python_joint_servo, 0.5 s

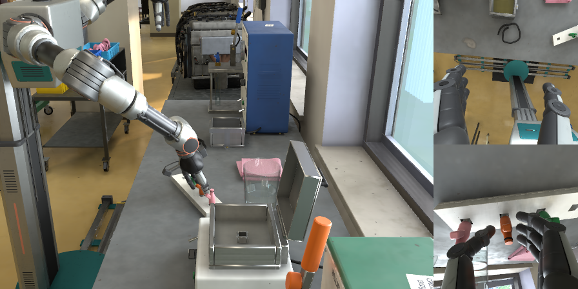R joints 81 49 -123 79 -80 28 89, 602 -304 57, 29 26 -92, -45 89 10, 35, tips 0 -27 145, 23 26 146, 0 26 147, -23 26 146. L joints 125 47 -100 106 -63 98 -31, 434 214 515, 0 0 -100, 0 -100 0, 126, tips 0 76 145, 23 -74 147, 0 -74 147, -23 -74 147. Torso joints 814. Base. Camera 635 -1645 735, 1 93 -37, 100 -1 0
right.servo_j([1.422, 0.858, -2.152, 1.382, -1.392, 0.483, 1.546])
right.gripper.move(0.035)
right.move_thumb(0.000, -0.027, 0.145)
right.move_index(0.023, 0.026, 0.146)
right.move_middle(0.000, 0.026, 0.147)
right.move_ring(-0.023, 0.026, 0.146)
left.servo_j([2.176, 0.821, -1.744, 1.857, -1.100, 1.718, -0.533])
left.gripper.move(0.126)
left.move_thumb(0.000, 0.076, 0.145)
left.move_index(0.023, -0.074, 0.147)
left.move_middle(0.000, -0.074, 0.147)
left.move_ring(-0.023, -0.074, 0.147)
torso.move(0.814)
base.move(0.000, 0.000, 0.000)

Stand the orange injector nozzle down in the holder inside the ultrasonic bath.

right.servo_j([1.423, 0.858, -2.152, 1.383, -1.393, 0.483, 1.547])
right.gripper.move(0.021)
right.move_thumb(0.000, -0.020, 0.145)
right.move_index(0.023, 0.019, 0.146)
right.move_middle(0.000, 0.016, 0.146)
right.move_ring(-0.023, 0.019, 0.146)
